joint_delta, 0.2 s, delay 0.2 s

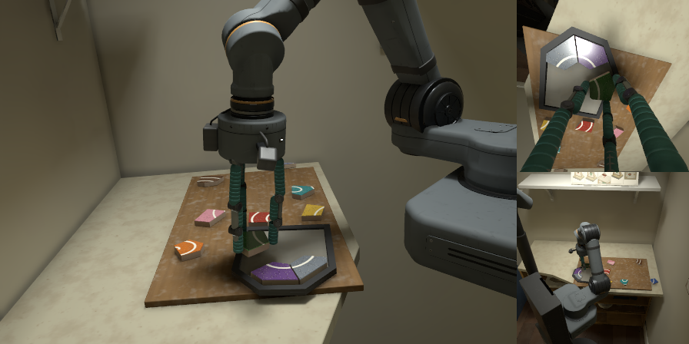R joints 5 -78 18 112 -19 53 49, 339 310 920, 8 5 -100, -22 98 3, 55. Torso joints 699. Base. Camera -141 721 1243, 70 -64 -33, -69 -72 -8

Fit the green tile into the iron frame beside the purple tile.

R469542542450529564474494 B500500500
